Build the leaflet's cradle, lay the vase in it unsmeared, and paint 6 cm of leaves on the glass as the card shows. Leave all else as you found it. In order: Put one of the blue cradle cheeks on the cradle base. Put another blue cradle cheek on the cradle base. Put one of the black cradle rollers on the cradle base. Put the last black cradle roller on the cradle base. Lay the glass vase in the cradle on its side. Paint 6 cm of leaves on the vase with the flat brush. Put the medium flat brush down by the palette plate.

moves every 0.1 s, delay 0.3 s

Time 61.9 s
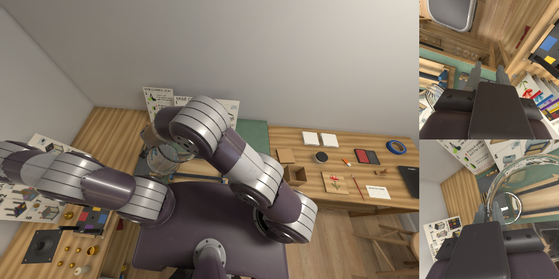C560 R443655347478580556590539481018e498559289 L402713280500600501400501492036e388587283 E506560

R504497497
R503499496
R504500495
R504499495
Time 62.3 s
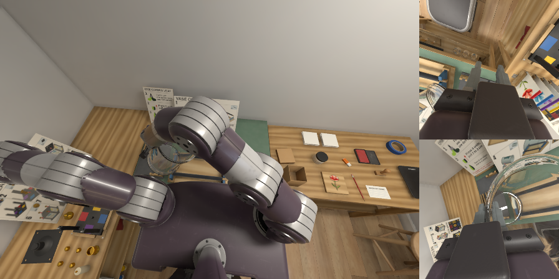C560 R444656348479579557590539480018e498560290 L402713280500600501400501492036e388587283 E506560

R504498495
R504499495
R504500495
R504502496
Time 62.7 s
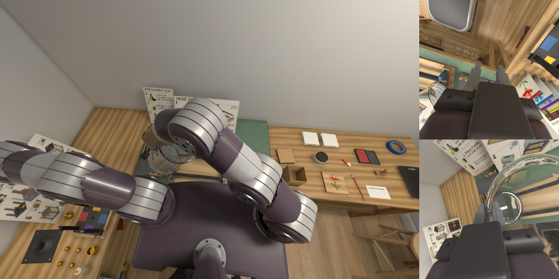C560 R444658348478580557590539480018e497561290 L402713280500600501400501492036e388587283 E506560

R504503497
R505504498
hold
hold
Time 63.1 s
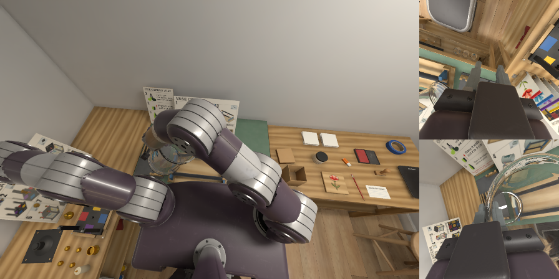C560 R443659348478579557590539480018e496562291 L402713281500600501400500492036e387588284 E506560

R504503499
hold
R504503499499501499500
hold
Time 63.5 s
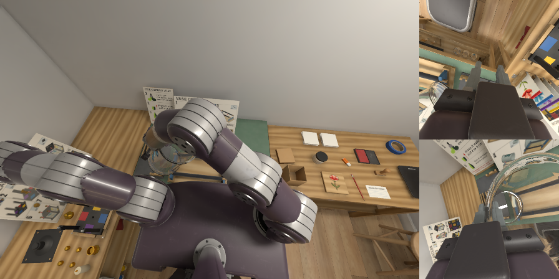C560 R443659348477579556590540480018e496562291 L402713281500600501400501492036e387588284 E506560

hold
R506503499
R508503499499501500500
R512502499499501502500
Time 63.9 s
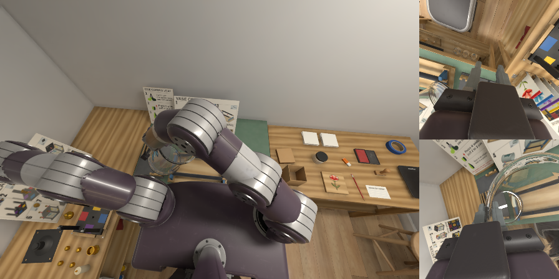C560 R443659348478580556590539480018e496562291 L402713281500600501400501492036e387588284 E506560

R516502499499501503500
R520502498500501504500
R522502498500501505500
R524502499500501506500
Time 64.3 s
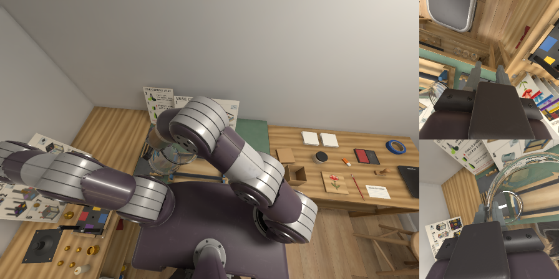C560 R446659347474579556588543480018e499560292 L402713281500600501400501492036e387587284 E506560

R526502499500501507500
R530503499500502508500
R533503499500502509500e514497507
R537505498500501511500e515499511
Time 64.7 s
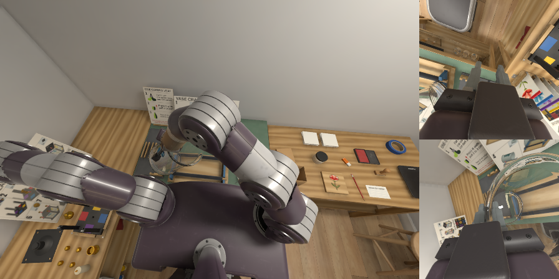C560 R453658347467575557584551481018e502557292 L402713281500600501400501492036e387587284 E506560

R540506498500501513500e514508517
R541507497501501514500
R540508496500501514500
R539510496500501514500
